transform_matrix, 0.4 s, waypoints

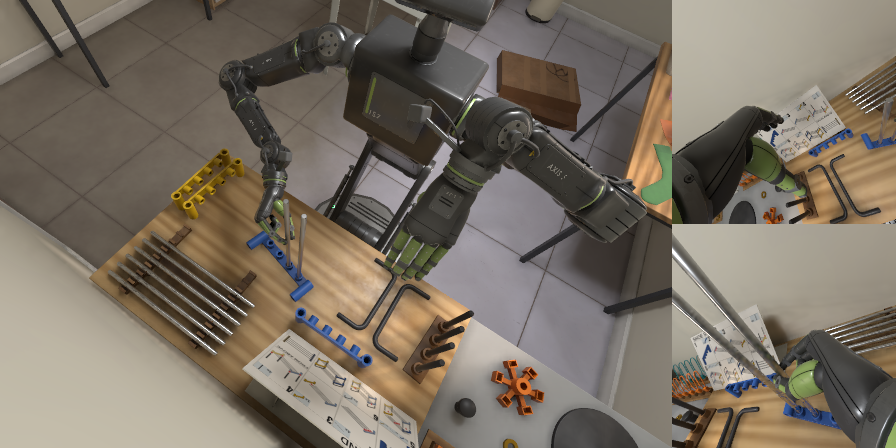R 467 -59 219, 25 87 -43, 96 -26 2, 1, tips 16 35 124, 16 57 125, 7 45 62, -10 43 56, -21 40 53. L 453 192 517, 0 0 -100, -100 0 0, 96, tips 15 12 123, 21 -106 124, 4 -106 125, -13 -107 122, -28 -104 102. Base. Camera 758 176 1037, -43 -17 -89, -55 83 11
right matrix: 0.098 0.964 0.245 0.467 0.418 -0.264 0.869 -0.059 0.903 0.017 -0.429 0.219; gripper: 0.001; thumb: 0.016 0.035 0.124; index: 0.016 0.057 0.125; middle: 0.007 0.045 0.062; ring: -0.010 0.043 0.056; little: -0.021 0.040 0.053
left matrix: 0.001 -1.000 -0.003 0.453 -1.000 -0.001 -0.001 0.192 0.001 0.003 -1.000 0.517; gripper: 0.096; thumb: 0.015 0.012 0.123; index: 0.021 -0.106 0.124; middle: 0.004 -0.106 0.125; ring: -0.013 -0.107 0.122; little: -0.028 -0.104 0.102
base: 0.000 0.000 0.000

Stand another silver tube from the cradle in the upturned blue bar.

right matrix: 0.099 0.964 0.245 0.465 0.415 -0.264 0.871 -0.059 0.905 0.016 -0.426 0.219; gripper: 0.000; thumb: 0.018 0.048 0.120; index: 0.018 0.045 0.121; little: -0.020 0.040 0.053
left matrix: 0.001 -1.000 -0.002 0.453 -1.000 -0.001 0.000 0.192 0.000 0.002 -1.000 0.517
